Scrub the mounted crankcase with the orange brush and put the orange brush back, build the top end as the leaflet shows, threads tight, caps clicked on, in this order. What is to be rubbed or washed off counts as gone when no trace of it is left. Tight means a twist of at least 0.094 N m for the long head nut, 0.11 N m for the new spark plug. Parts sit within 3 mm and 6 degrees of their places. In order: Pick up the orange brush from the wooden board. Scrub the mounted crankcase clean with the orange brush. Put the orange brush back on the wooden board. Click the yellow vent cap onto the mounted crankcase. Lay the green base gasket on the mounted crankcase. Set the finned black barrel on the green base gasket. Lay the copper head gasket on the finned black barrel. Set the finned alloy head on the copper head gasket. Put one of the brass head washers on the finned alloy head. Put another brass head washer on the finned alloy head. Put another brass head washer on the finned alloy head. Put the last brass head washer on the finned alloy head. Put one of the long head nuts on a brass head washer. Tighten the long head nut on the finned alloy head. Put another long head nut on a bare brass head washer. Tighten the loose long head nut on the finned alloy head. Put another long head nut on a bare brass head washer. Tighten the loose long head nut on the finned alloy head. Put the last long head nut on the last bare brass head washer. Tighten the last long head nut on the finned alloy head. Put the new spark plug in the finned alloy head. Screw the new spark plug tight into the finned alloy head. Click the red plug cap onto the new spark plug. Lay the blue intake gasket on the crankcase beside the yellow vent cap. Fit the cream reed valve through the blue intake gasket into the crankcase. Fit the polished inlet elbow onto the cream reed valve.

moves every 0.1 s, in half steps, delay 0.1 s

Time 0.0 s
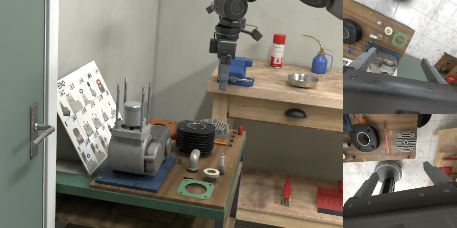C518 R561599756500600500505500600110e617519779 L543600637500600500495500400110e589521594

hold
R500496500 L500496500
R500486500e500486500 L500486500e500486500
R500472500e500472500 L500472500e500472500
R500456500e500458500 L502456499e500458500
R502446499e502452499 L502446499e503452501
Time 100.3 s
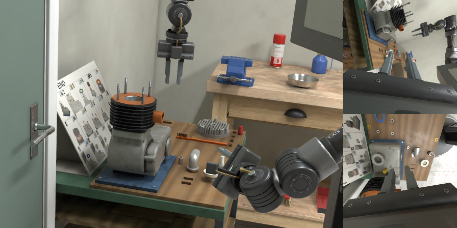C518 R513616687499600500600501502024e516516742 L537627568466509594547415525030e616573519

R553554596502510499500e522558594
R554554593502510499500e528556586
R555554595502510499500e538556595
R553552591500510500500e547560598
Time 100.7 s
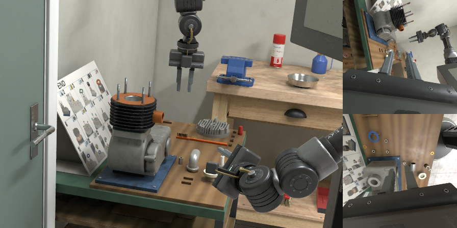C518 R521626704500600500600500496024e520524755 L537627568466509594547415525030e616573519

R554552593500510500500e554552599
R555556595500510500500e563550594
R552554594500510500500e572548590
R552554594500510500500e577538586
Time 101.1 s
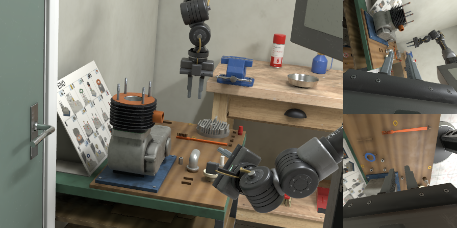C518 R532636722500600500599500489024e530534774 L537627568466509594547415525030e616573519

R553552591500512500500e580526583
R554552593500512500500
R554554593500510500500
R551552592500510500500
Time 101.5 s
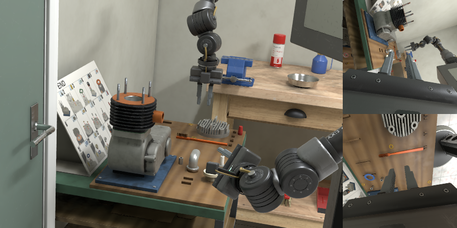C518 R543648742500600500598500481024e549541793 L537627568466509594547415525030e616573519

R548552582500510500500
R536546568
R522540543500504500500
R512534521e516514509
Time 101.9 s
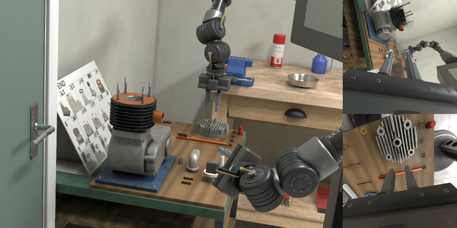C518 R551657756500600500597500476024e558542799 L537627568466509594547416525030e616573519

R504524505
R503516501
R499508498
hold
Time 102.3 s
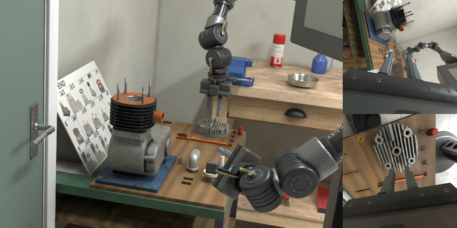C518 R552662758501600500597499475024e559545799 L537627568466509594547415525030e616573519

R500500500
hold
hold
R500510500
R498524501499502503500
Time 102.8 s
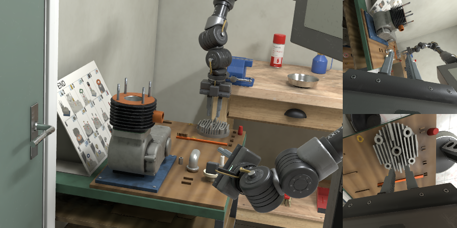C518 R552663758500600500597500475024e559545799 L537627568466509594547415525030e616573519

R498540501
R500548500
R500542500
R500532500
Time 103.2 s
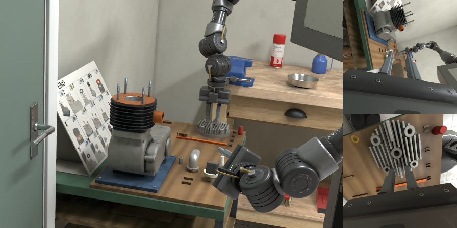C518 R552670759500600500597500474024e557549797 L537627568466509594547415525030e616573519

R501516502
R502506499
hold
R500500500500500500476
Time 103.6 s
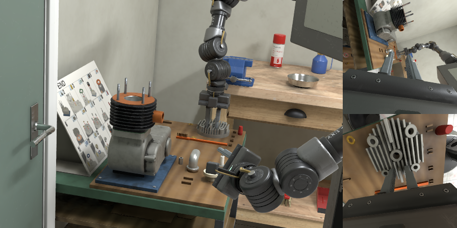C518 R552673759499600500597500474024e556551796 L537627568466509594547415525030e616573519

hold
hold
hold
hold
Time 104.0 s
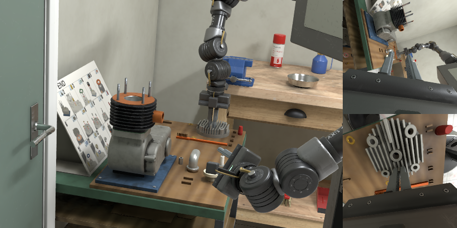C518 R552673759500600500597500474006e556551796 L537627568466509594547415525030e616573519

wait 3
R500484500
R500466500
R500436500
R497410493
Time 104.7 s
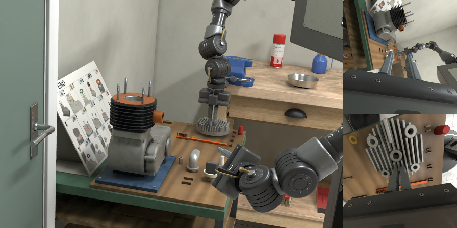C518 R552668759500600499597500474006e558548798 L536627568466509594547415525030e616573519

R484400470
R469404445
R454412428
R448416419e438490459
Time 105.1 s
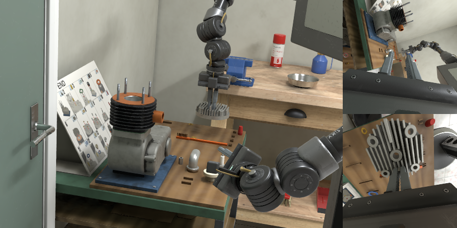C518 R547650751500600499597500474006e558542799 L537627568466509594547416525030e616573519

R447418415500498500500e427488448
R447416415e423480441
R449416416502498499500
R449416415
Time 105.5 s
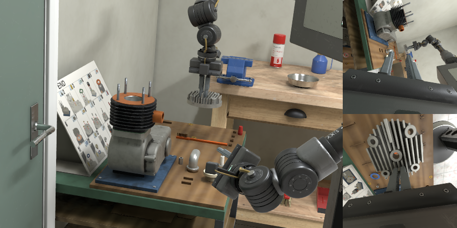C518 R537634735500600499597500474006e544538789 L536627568466509594547415525030e616573519

R449418416e424460428
R447416415501498502500e427434420 Le502502499
R447416415e433414418
R448416417e443408410
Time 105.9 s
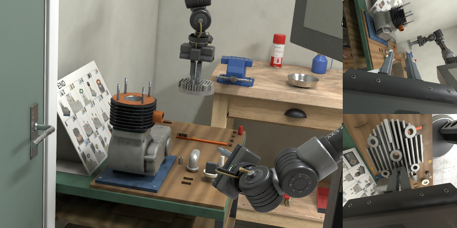C518 R528621721500600499597500475006e534532779 L536627568466509594547415525030e616573519

R449418415502498499500e451418416
R449424415e460422410
R446432411e466428408
R442442408e470440402
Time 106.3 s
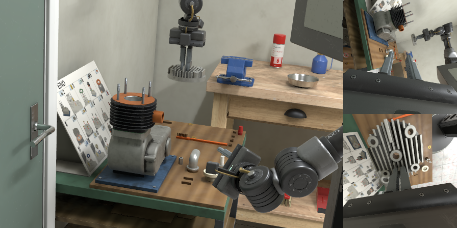C518 R518606704500600500597500476006e524516763 L537627568466509594547415525030e616573519

R441452405501498502500e472458404
R439460399e475470398
R438466397e478478395
R435470396e482482389
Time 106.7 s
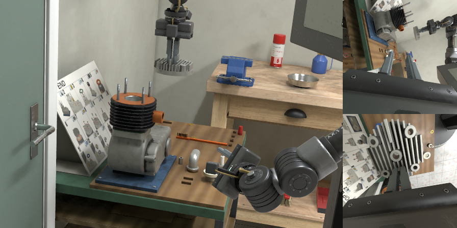C518 R505597683500600499597500476006e517506739 L537627568466509594547415525030e616573519

R435474396e487486385
R435474396501498502500e492490381
R436474398e499492379
R436472398e506496374
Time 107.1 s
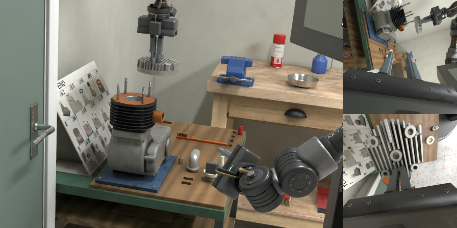C518 R494593665500600499597500477006e516505722 L536627568466509593547415525030e616573519

R440476403e514500371
R445480410e520506377
R456490429e521512396
R469498452e519514418
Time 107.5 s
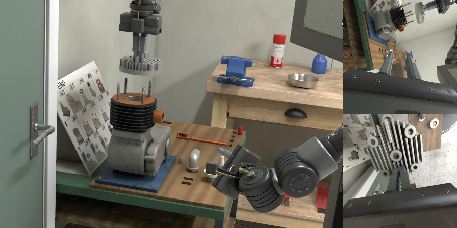C518 R481590645500600499597500477006e519506693 L536627568466509593547415525030e616573519

R485510478
R493516494
R500514504
R501508504502498499500
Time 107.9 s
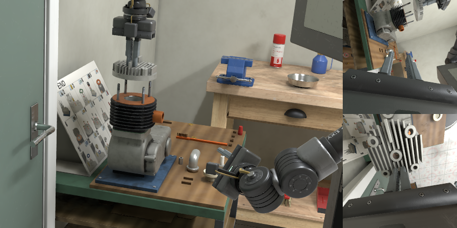C518 R479593641499600499597501477006e520509688 L536627568466509594547415525030e616573519

hold
hold
hold
hold
